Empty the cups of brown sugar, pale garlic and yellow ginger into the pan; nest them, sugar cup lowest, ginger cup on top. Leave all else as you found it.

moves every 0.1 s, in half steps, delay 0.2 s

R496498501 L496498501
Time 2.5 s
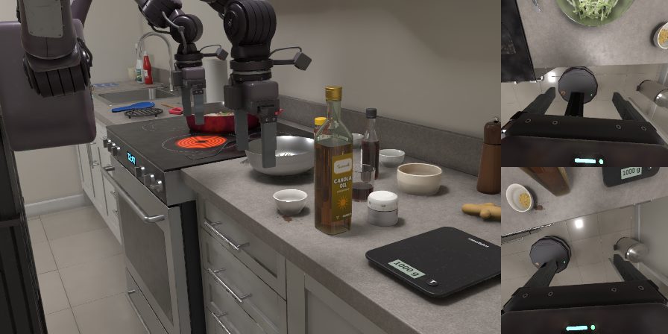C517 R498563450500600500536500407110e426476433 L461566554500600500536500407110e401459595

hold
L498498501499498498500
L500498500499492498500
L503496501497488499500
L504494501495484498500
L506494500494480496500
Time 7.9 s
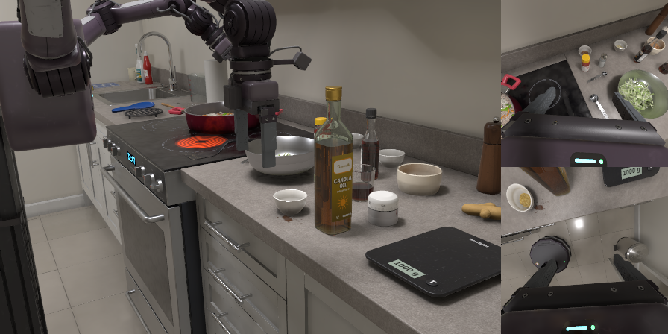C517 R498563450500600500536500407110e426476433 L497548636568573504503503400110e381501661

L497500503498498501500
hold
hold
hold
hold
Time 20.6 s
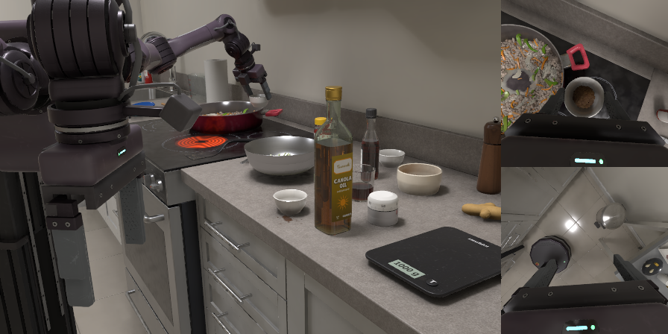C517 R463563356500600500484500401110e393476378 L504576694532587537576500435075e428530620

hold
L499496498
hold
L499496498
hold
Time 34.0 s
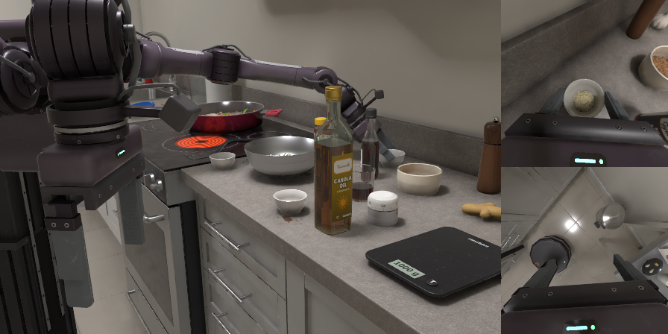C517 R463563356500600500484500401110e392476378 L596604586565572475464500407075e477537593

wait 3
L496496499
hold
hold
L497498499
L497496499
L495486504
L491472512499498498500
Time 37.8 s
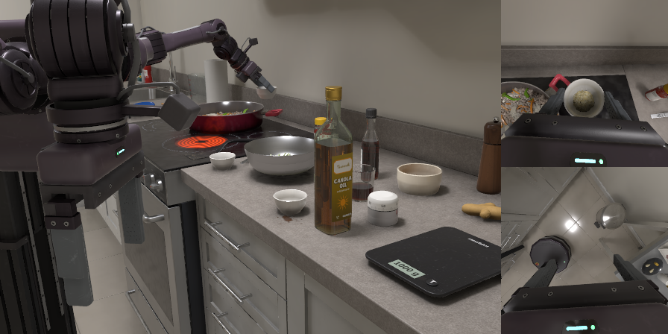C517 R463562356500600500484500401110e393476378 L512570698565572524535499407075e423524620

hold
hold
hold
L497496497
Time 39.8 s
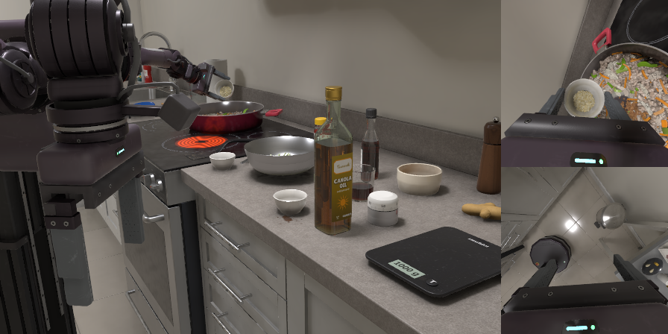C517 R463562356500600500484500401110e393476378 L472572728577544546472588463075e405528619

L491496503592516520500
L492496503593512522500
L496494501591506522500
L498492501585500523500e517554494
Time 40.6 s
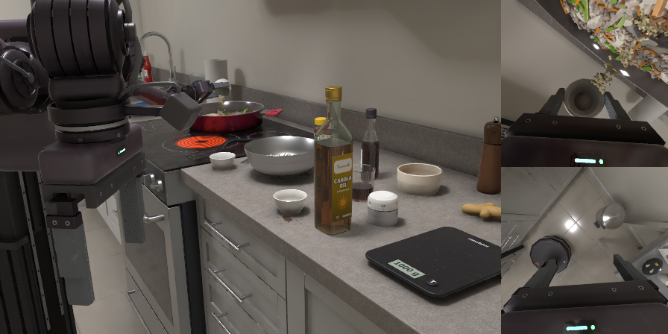C517 R463562356500600500484500401110e393476378 L469572730579498561447548570075e401546614

hold
hold
hold
hold
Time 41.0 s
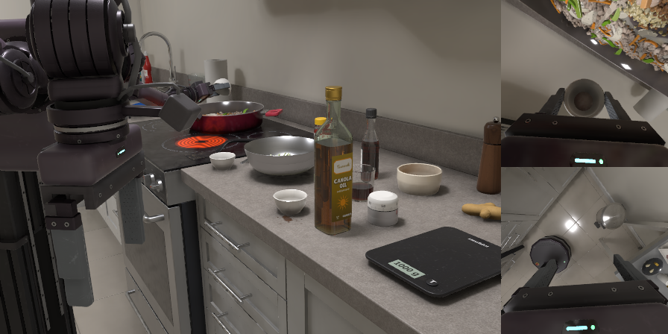C517 R463563356500600500484500401110e393476377 L469572730579496561446543572075e403548614

hold
hold
L497498497485504495500
L498498494467506491500
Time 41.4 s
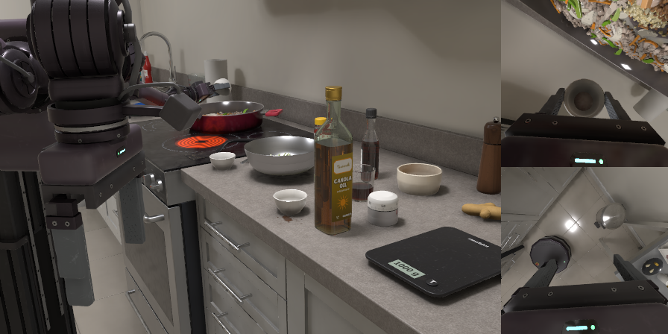C517 R463562356500600500484500401110e393476377 L470572730579496561446543572075e403548614

L498498494442508487500
L497500492424510483500
L500500487415508482500
L501500485409502484500
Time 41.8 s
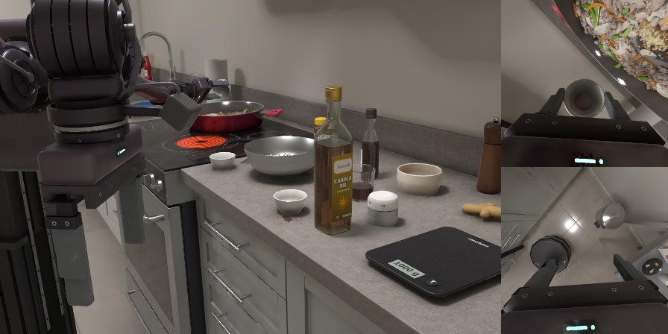C517 R463562356500600500484500401110e393476377 L469572729582509557454568556075e400544615

L501500478408496486500
L501500472407492489500
L500500464408486493500
L502500453409482497500
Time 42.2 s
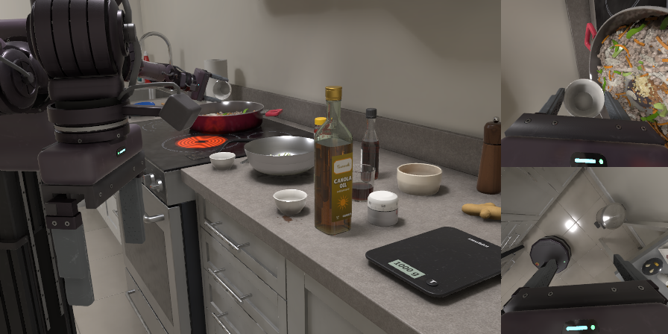C517 R463562356500600500484500401110e393476377 L470573726585534542464593499075e402535617

L504502441411478500500e523464504
L506504430413472502500e510472505
L507504414417470506500e486476497
L506502400424470508500e463490492
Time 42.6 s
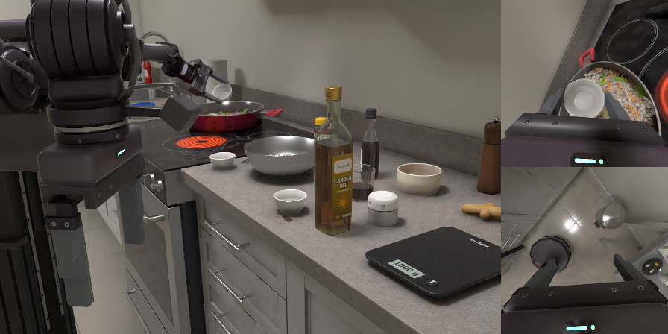C517 R463563356500600500484500401110e393476377 L471574715580555524472570434075e407526619

L509502388433470509500e444508486
L510502380441472508500
L511504371452480509500
L511506366464494507500
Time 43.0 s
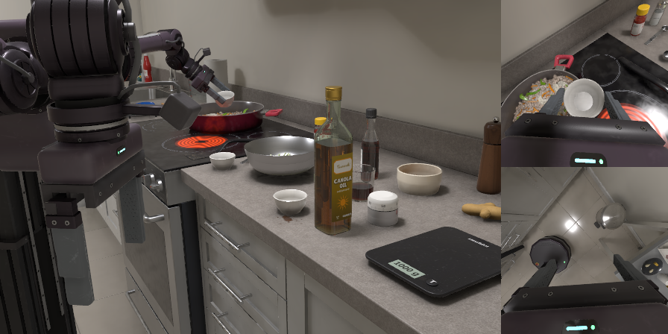C517 R463562356500600500484500401110e393476378 L474575693573568508489523403075e399524617

L513510366480514503500e449518476
L513512366492534501500e458498479
L509510367497544499500e470502483
L505510366499546498500e473496484
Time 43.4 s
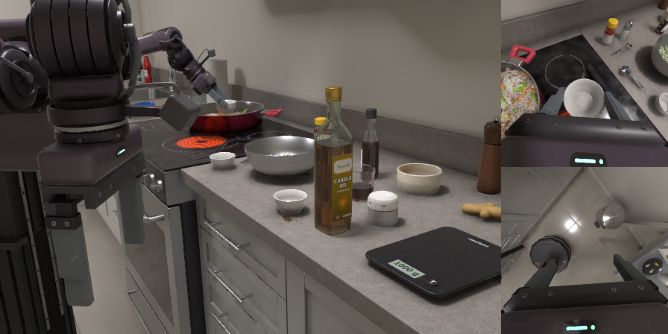C517 R463562356500600500484500401110e393476377 L477577665569572491487500401075e385531611

L503508367499544498500e473482484
L500508364500544500500e479488489
L495506363499544498500
L492504365499544498500
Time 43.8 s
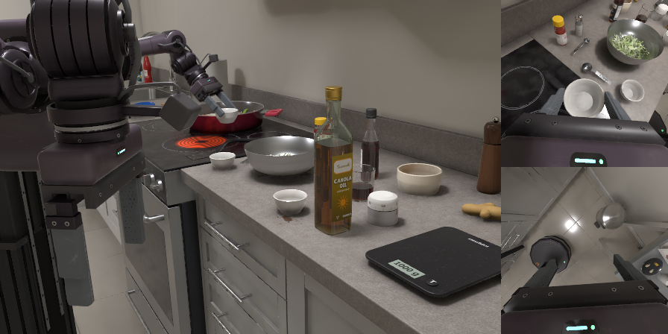C517 R463562356500600500484500401110e393476378 L478579636562572469456499410075e379529608

L489504370499542498500
L487506377501540497500e489484493
L489508404501530497500e492484495
L491506433499520498500e497494497
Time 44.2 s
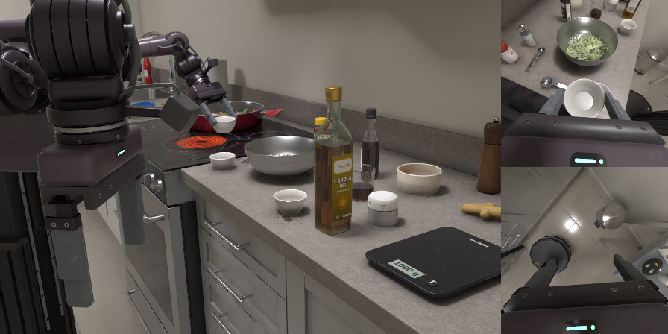C517 R463563356500600500484500401110e393476378 L476580608550572452431499428075e376528606

L495502468
L497500491499504498500
hold
L500500500
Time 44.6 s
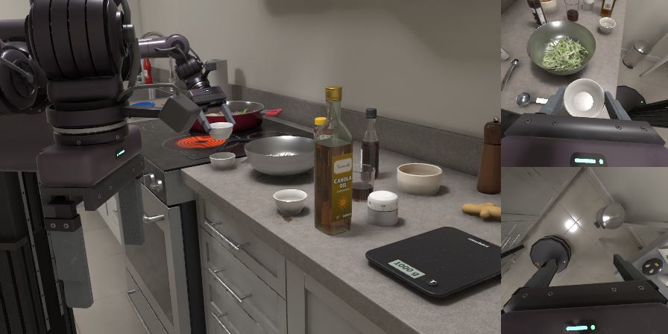C517 R463563356500600500484500401110e393476377 L475581596544572446422500437075e374526605

L500502500
L497518499
L496538499
L496554501503500501500
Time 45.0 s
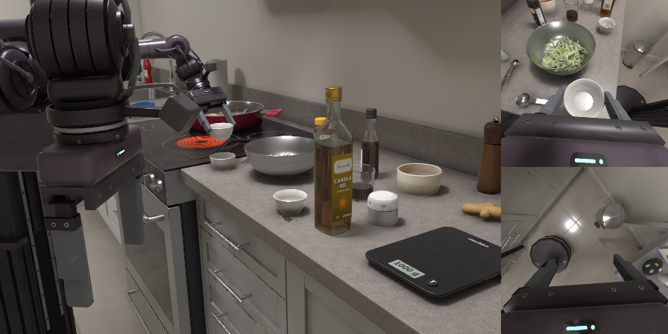C517 R463563356500600500484500401110e393476377 L475582596544572446422500437075e374526605

L496560501
L496554501
L498544501
L497530499
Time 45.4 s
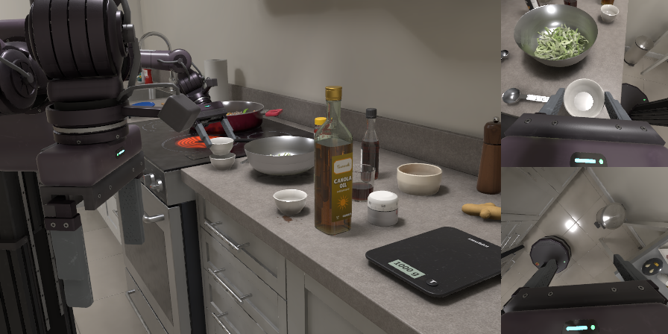C517 R463563356500600500484500401110e393476377 L475594595543573446422500438075e375527606

L497516499500500500521
L498506501
hold
hold
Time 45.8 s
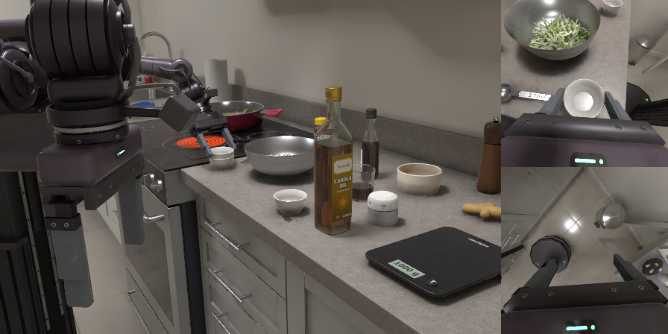C517 R463563356500600500484500401110e393476377 L475600595543573446422500437075e376528606

hold
hold
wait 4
L499502503
hold
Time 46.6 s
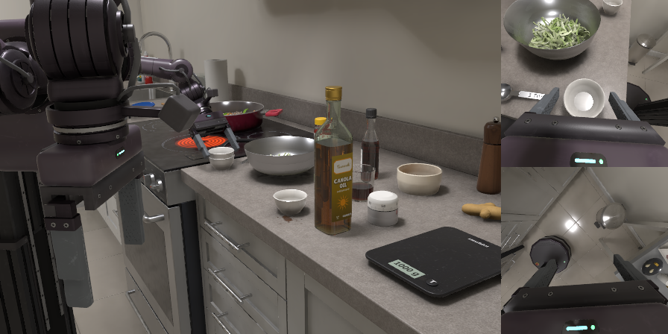C517 R463563356500600500484500401110e393476377 L475600595543573446422500437096e377528606

hold
hold
L499486498500500500506e498504501
L502472495e497504497
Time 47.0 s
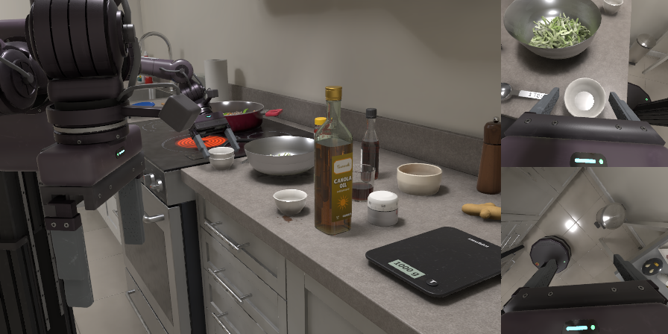C517 R463563356500600500484500401110e393476377 L475600596543573446422500437096e377528607

L510454486
L521440475503502501500
L537434455503504501500
L553438434503504501500
